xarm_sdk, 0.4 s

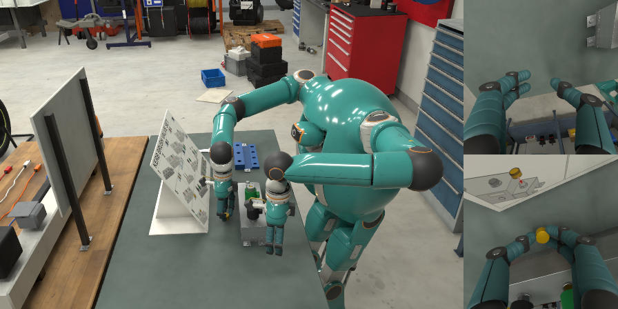R 480 87 32, -1 1 -100, -58 -81 -1, 14, tips 0 -15 145, 12 16 146, -12 16 147. L 426 375 133, 0 0 -100, -55 -83 0, 31, tips 0 24 145, 12 -24 147, -12 -24 146. Base. Camera 755 1065 830, -26 -83 -49, -95 32 -4
right.set_servo_cartesian([480.0, 87.4, 32.1, -179.7, 0.6, -35.7])
right.set_gripper_position(93)
right.move_thumb(0.0, -15.3, 145.3)
right.move_index(11.5, 15.6, 146.2)
right.move_middle(-11.5, 15.8, 146.6)
left.set_servo_cartesian([426.3, 375.5, 133.5, 179.9, 0.1, -33.6])
left.set_gripper_position(208)
left.move_thumb(0.0, 24.0, 145.2)
left.move_index(11.5, -23.9, 146.8)
left.move_middle(-11.5, -24.1, 146.5)
base.move(0.0, 0.0, 0.0)

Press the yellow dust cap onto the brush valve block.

right.set_servo_cartesian([456.9, 63.5, 82.6, -179.6, 0.6, -16.1])
right.set_gripper_position(2)
right.move_thumb(0.0, -7.2, 142.2)
right.move_index(11.5, 11.2, 144.6)
right.move_middle(-11.5, 7.2, 143.9)
left.set_servo_cartesian([425.9, 375.5, 133.8, 179.9, 0.1, -33.6])
left.move_thumb(0.0, 23.8, 145.1)
left.move_index(11.5, -23.7, 146.8)
left.move_middle(-11.5, -24.6, 146.4)
